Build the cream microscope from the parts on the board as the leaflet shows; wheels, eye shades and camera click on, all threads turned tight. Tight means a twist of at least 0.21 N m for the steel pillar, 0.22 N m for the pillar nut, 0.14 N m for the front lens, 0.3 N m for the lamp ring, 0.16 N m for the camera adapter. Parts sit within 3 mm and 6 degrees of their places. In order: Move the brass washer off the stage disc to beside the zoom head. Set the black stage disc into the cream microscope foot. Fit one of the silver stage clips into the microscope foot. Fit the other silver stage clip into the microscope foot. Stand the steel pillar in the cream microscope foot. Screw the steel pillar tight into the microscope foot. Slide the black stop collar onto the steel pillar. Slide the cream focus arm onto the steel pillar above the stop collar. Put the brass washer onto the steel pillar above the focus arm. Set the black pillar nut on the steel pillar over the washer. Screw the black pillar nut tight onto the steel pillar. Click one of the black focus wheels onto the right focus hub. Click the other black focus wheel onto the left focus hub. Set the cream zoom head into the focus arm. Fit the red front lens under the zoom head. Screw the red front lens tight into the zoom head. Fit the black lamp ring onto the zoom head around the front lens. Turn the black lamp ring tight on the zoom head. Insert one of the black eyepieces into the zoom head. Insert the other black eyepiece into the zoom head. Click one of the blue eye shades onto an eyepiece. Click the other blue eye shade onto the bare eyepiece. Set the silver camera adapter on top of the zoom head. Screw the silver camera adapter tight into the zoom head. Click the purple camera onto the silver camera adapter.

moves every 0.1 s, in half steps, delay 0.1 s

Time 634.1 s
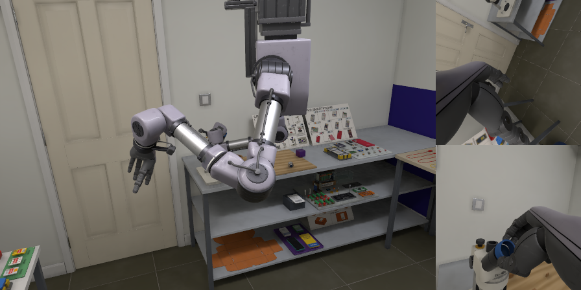C519 R486637688475565572545442568029t514524624i522567625m505568625r488543556l472540551e566619627 L433609471464591478504478403096t515512623i526394624m505394625r484394622l460398603e518591433

R496504507490500498500
R498506508494500499500
R499504504
Rt507541482
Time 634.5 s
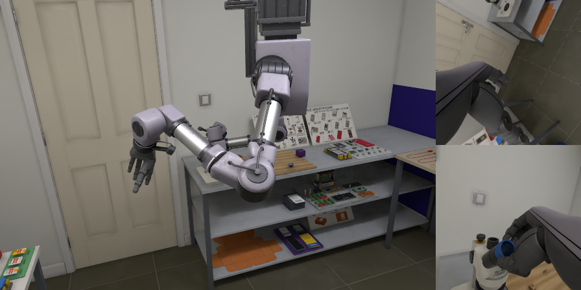C519 R485638689476569568545446571029t514524624i522566625m505568625r488543556l472540551e565618628 L433609471464591478504478403096t515512623i526394624m505394625r484394622l460398603e518591433

hold
hold
R499506506
R496510509
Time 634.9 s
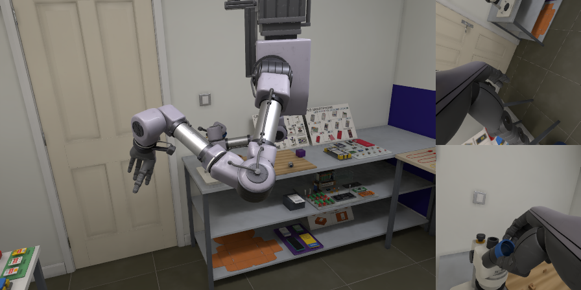C519 R485638689476569568545446571029t515524624i522566625m505568625r488543556l472540551e565618628 L434609471464591478504477403096t515512623i526394624m505394625r484394622l460398603e518591433

R495514513
R497518516
Rt505541483
hold
